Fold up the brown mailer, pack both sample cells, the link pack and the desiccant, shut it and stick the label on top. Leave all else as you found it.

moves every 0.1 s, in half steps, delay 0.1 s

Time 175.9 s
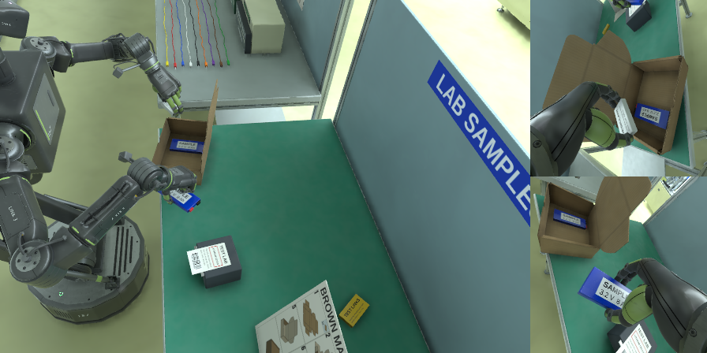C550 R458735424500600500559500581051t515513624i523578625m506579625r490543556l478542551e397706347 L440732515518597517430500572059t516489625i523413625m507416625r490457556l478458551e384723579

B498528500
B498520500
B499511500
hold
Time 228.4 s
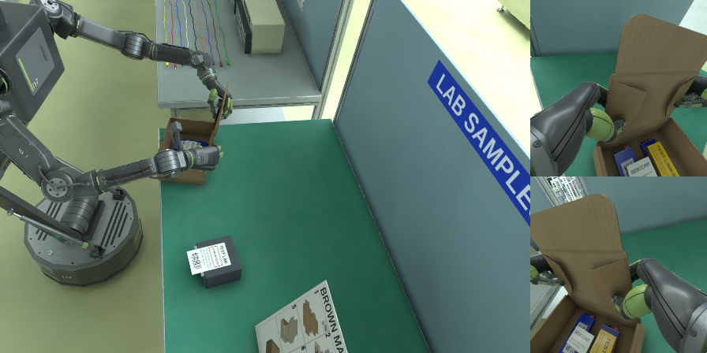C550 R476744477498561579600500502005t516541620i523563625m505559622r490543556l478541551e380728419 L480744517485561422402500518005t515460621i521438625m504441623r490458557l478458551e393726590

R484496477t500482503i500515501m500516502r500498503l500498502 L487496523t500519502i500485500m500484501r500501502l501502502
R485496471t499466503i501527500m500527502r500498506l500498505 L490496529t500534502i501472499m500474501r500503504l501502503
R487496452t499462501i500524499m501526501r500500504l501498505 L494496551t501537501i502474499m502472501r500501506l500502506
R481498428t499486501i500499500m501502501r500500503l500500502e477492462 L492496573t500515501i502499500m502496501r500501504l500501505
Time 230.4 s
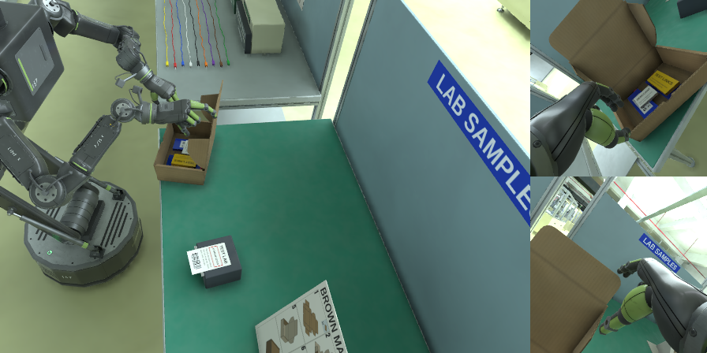C550 R471710474570571511570429511096t515489623i524604625m506605625r490540566l479539560e377727413 L435749521519598494407520532037t515478624i524426625m506426625r490460566l478461559e383729603

R497496502500500497500 L495582497t500498500i500502500r499500500e468528502
L496572501t501488497i500507499m500507499r500500498l501500498
L498544501t499499501i500504501m500504501r501500500l501500500
Lt499500501i500503500m500504500l500500501
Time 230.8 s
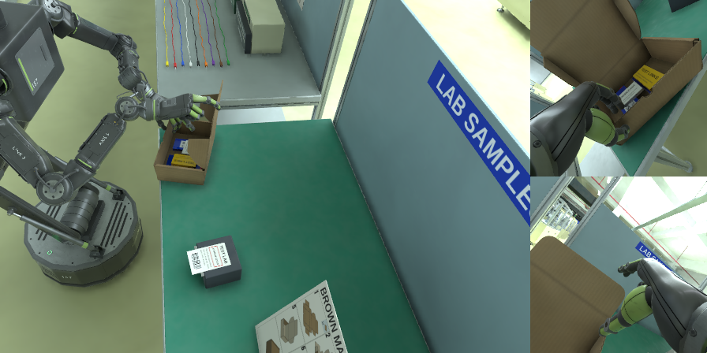C550 R473708477573567511566426511096t515488623i524606624m506606625r490540566l479539560e378729416 L435765517519598493408520533026t516472623i523431625m506431625r490460566l479461559e378735601

R499498498 Lt499507502i500503501m500503501r500500501
Li500505500m500505500
Li500505500
Li500506500m500505500
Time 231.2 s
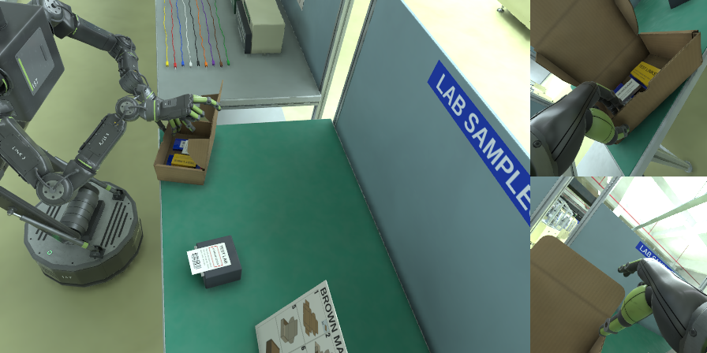C550 R473709476573567512566426511096t515488623i524606624m506606625r490540566l479539560e378729416 L435767517519598493408520533022t515474624i523436626m506437625r490460566l478461560e377736601

Li500505500m500505500
L497498500502500499500i500505500m500505500
Li500506500m500505500
Li500506500m500505500
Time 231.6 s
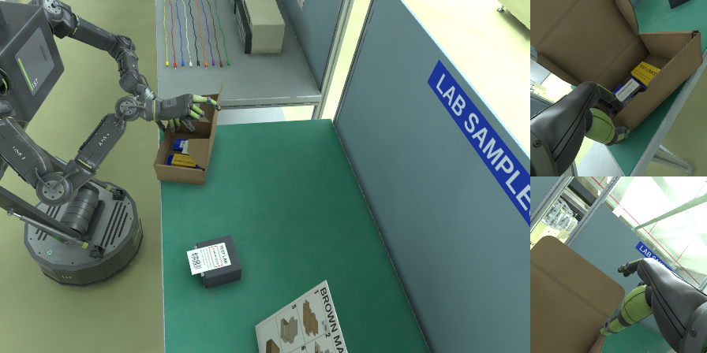C550 R473708476573567512566426511096t515487623i524606624m506606625r490540566l479539560e378729416 L435767517519598493408521533016t515474624i523443626m506443625r490460566l478461560e377736601

Li500506500m500505500
Lt501488498i499505498m500504498l501500499
Lt503471491i497513494m499511494r500500498l501500498
Lt500494500i500500499m500501500r500500501l501500500
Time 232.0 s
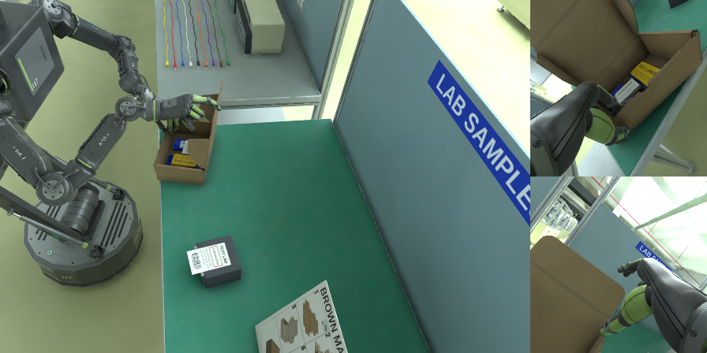C550 R473708476573567512566426511096t515487623i524606624m506606625r490540566l479539560e378729416 L435767517520598493408521533008t515472624i523449626m506449625r490460566l478461560e377736601

Lt500496499i499504499m500500501r500500501
Lt501480492i496513494m500505497r500499499l500500499
Lt504465482i494521489m499515490r500500497l500500497
Lt505462479i493523487m499515489
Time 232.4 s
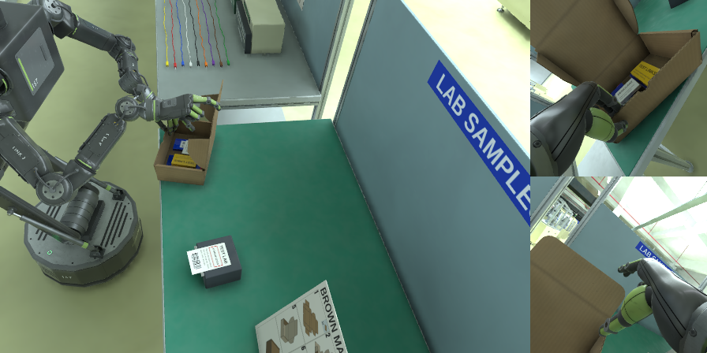C550 R473708476573567512566426511096t515487623i524606624m506606625r490540566l479539560e378729416 L435767517519598493408521533000t516465623i523450625m506453623r490459565l479461558e377736601

Lt505462479i493524488m498515491r500500497l501500497
L498498501t504462479r500500497
L498508501i492524487l501499498
L497522500m498514490r500500497l500500498
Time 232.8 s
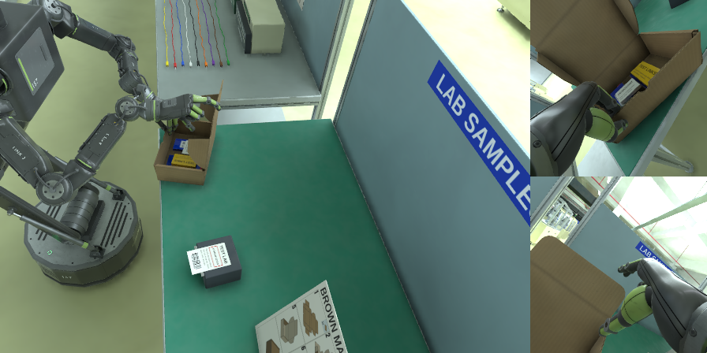C550 R473708476573567512566426511096t515487623i524606624m506606625r490540566l479539560e378729416 L435767517520598493408521533000t517464623i523451625m506455623r490460561l479461555e377736601

L497534500
L498544501t505461477i493521488m498514490r500499497l500500498
L498544501
hold
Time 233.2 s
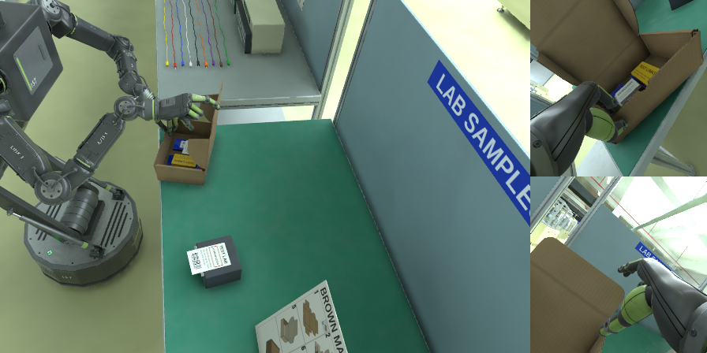C550 R472708477573567512566426511096t515487623i524606624m506606625r490540566l479539560e378729416 L435768517521597492408523533000t518464623i524451625m506455622r491459558l479461553e376737601

Lt503462479r499499499l500499499
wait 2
Lr500499499l500499499
R506500498
R507500497
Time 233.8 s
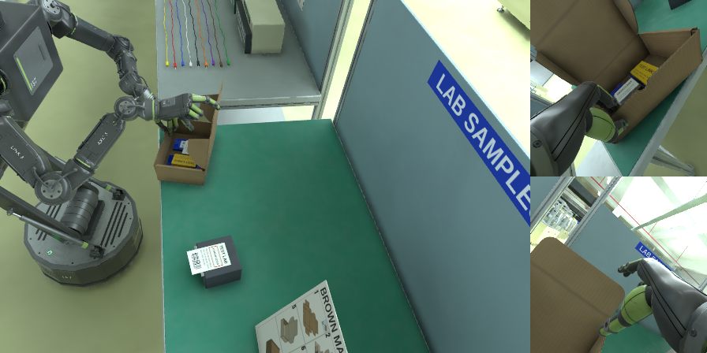C550 R472708477573567512566426511096t515487623i524606624m506606625r490540566l479539560e378729416 L435768517521597492409523533000t518464623i523451625m506455622r490458557l478459551e376737601

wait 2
R503502498
hold
Re501492492
Re505474478
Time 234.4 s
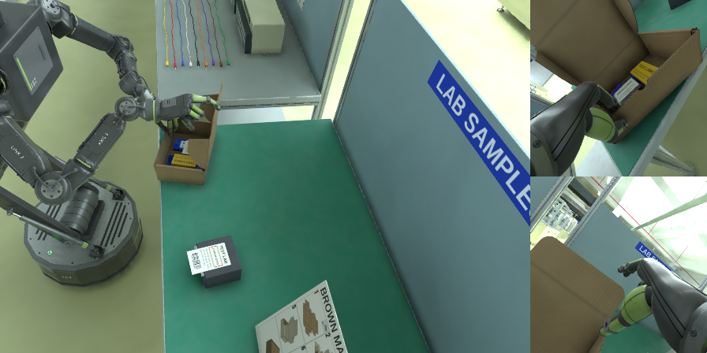C550 R473708476573567512566426511096t515487623i524606624m506606625r490540566l479539560e378729416 L435768517521597492409523533000t518464623i523451625m506455622r490458556l478459551e376737601

Re508458468
R503500498e508452465
Re509448467
R503502498e507462477
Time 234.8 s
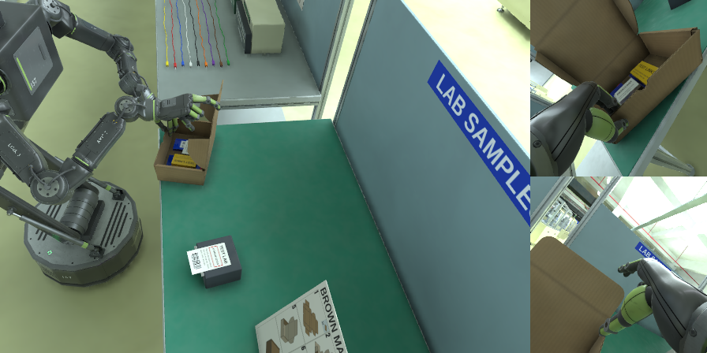C550 R473708476574567511566426511096t515487623i524606624m506606625r490540566l479539560e379721410 L435768517521597492409523533000t518464623i523451625m506455621r490458556l478459551e376737601

Re503482490
hold
hold
hold
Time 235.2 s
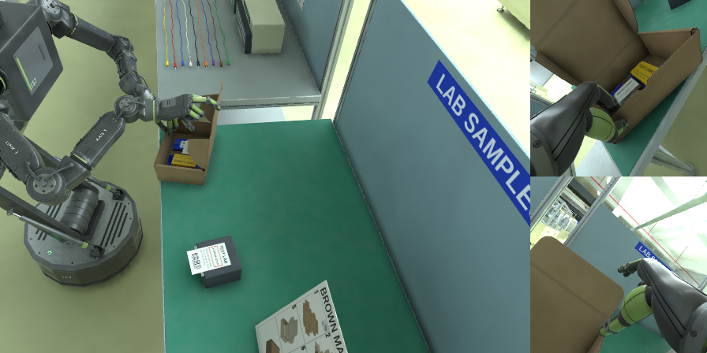C550 R473708476573567512566426511096t515487623i524606624m506606625r490540566l479539560e380716407 L435768517521597492409523533000t518464623i523451625m506455621r490458556l478459551e376737601

R521512504500500503500
R539522507499500506500
R547528508499500506500
R542526508499500506500t500508502i500495501m500495500
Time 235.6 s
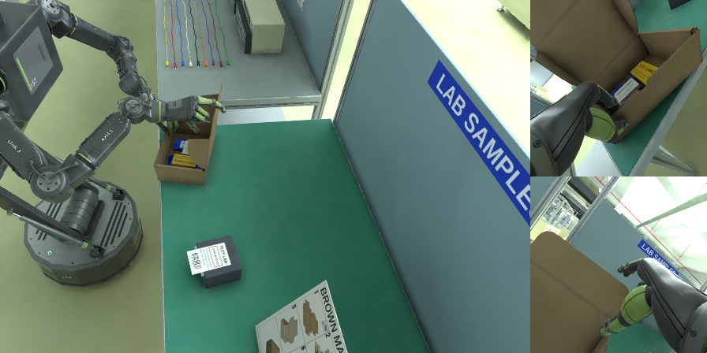C550 R478711477572569511568427511096t515487623i524606624m506606625r490540566l479539560e382716409 L435768517521597492409523533000t518464623i523451625m506455621r490458556l478459551e376737601

R520522502500500497500
R498516497501500489500t500513501i500491501m500490500
R488516494502500486500t500512500i500488500m500488500e479528493
R488514494503500485500t500510500i500489500m500488500e478528495
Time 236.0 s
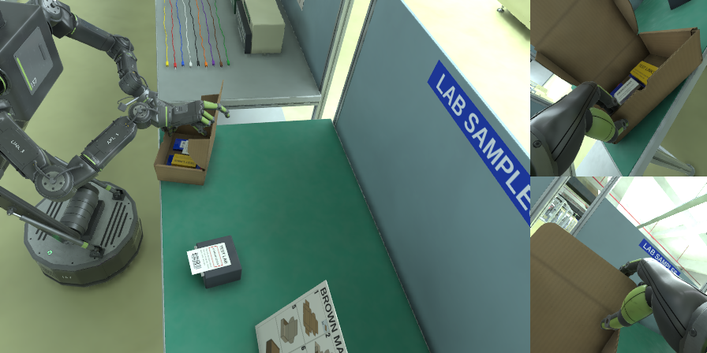C550 R480715478574566511565425511084t515499625i524597626m506598625r490540566l479539560e382719412 L435768517521597492409523533000t518464623i523451625m506455621r490458556l478459551e376737601

R486514496503500485500t500511500i500490500m500488500
R488514497503500485500t500513500i500502500m500488500
R489516499504500479500t500511500m500488500
R489518499504500473500t500505500i499495500m500499500r500500499l500500499
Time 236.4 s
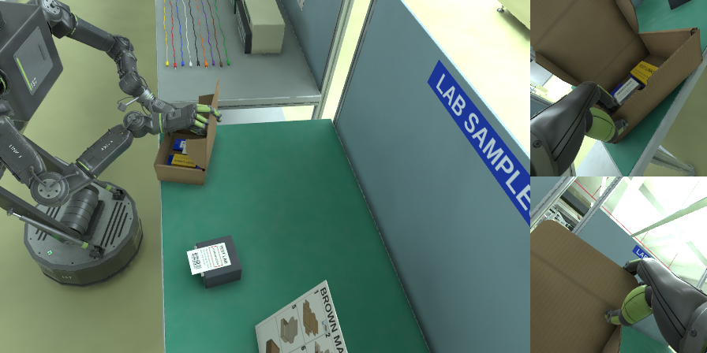C550 R477717477582556513556417509059t515513625i524591625m506582625r490540566l479539560e377726412 L435768517521597492409523533000t518464623i523451625m506455621r490458556l478459551e376737601

R490518497505500471500t502519497i499482500m500494498r500500497l500500498
R492520496506500469500t503535490i498473499m499488496l500500497
R492522496506500469500t504539487i498473498m499484495r500500497e456562541
R496526495505500471500t503535484i498471495m500483495r500500497l501501497e460554542
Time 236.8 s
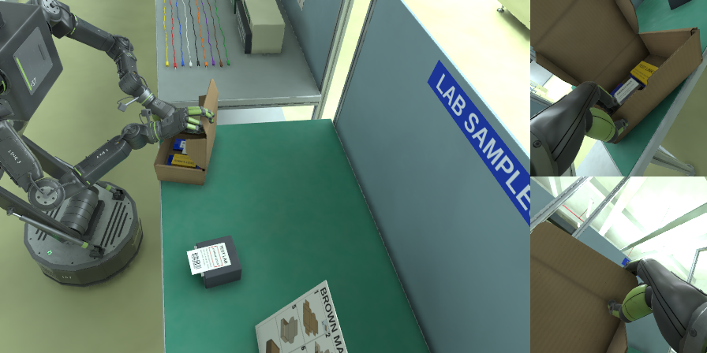C550 R474717477592536515536407505026t517535621i524581625m506571623r490540563l479539557e369738417 L435768517521597492409523533000t518464622i523451625m506455622r490458556l478459551e376737601

R498524494503500469500t502521490i498473493m500483495r500500497e470542539
R501520494505500468500t501514494i498478494m500486497r500500497l501501498
R501514494505500468500t500512495i498485496m499486496r500500497l500500498
R501512494507500467500t499510496i499488497l500500498
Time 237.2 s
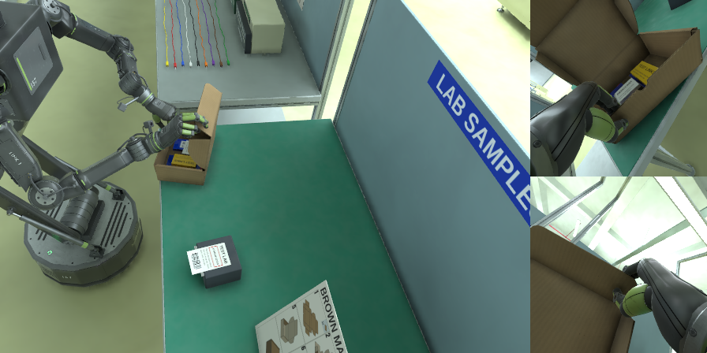C550 R473720477598514515514401502000t518549616i523562623m506560622r490540560l479540554e363746424 L435768517521597492409523533000t518464622i523451625m506455622r490458556l478459551e376737601

R499512493505500465500t498506498i499491498m500490496r500501498l500500498
R499510493505500468500t497499502i500496500m500494498r500501498l500501498
R502506493504500479500t496492504i500500501m500497499
Rt496489505i501502501m500499500r499501499
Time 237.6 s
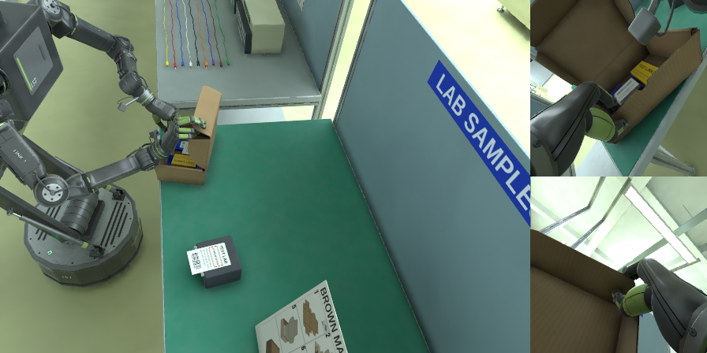C550 R471720477598491516491400499000t518547619i523561624m506559623r491541557l479541552e366744424 L435768517521597492409523533000t518464623i523451625m506455622r490458556l478459551e376737601

Rt497490504i501503501m500501500l500501499
Rt500494502i500501500m500504502r499502500
Rt501491502i500500501m500506503r500500507l500499505
R498506497501500502500t501488501i500504500m500509502r500498507l501498506
